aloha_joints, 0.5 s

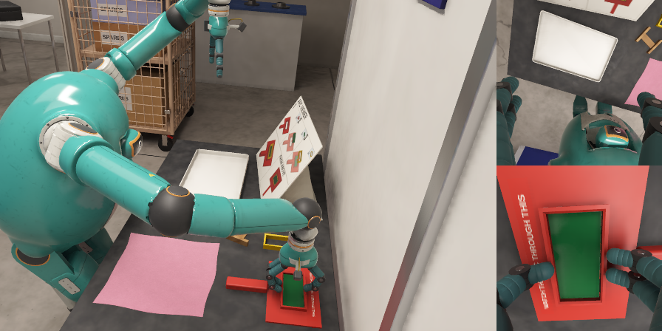R joints 86 71 -75 71 -86 76 32, 574 -408 15, 0 1 -100, -97 24 0, 52, tips 0 -34 131, 12 35 135, -12 35 135. L joints 137 60 -66 89 -58 115 -20, 421 124 423, 0 0 -100, 0 -100 0, 126, tips 0 75 145, 12 -74 147, -12 -74 147. Torso joints 428. Base. Camera 304 -1091 773, 17 85 -50, 99 -16 6
[2.385, 1.040, -1.156, 1.555, -1.005, 2.009, -0.342, 1.00, 0.000, 0.075, 0.145, 0.012, -0.074, 0.147, -0.012, -0.074, 0.147, 1.501, 1.247, -1.301, 1.234, -1.495, 1.328, 0.559, 0.41, 0.000, -0.034, 0.131, 0.012, 0.035, 0.135, -0.012, 0.035, 0.135, 0.428, 0.000, 0.000, 0.000]

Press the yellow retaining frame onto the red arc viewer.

[2.386, 1.040, -1.156, 1.554, -1.005, 2.009, -0.342, 1.00, 0.000, 0.075, 0.145, 0.012, -0.074, 0.147, -0.012, -0.074, 0.147, 1.505, 1.247, -1.300, 1.233, -1.494, 1.334, 0.558, 0.43, 0.000, -0.036, 0.133, 0.012, 0.035, 0.135, -0.012, 0.035, 0.135, 0.428, 0.000, 0.000, 0.000]
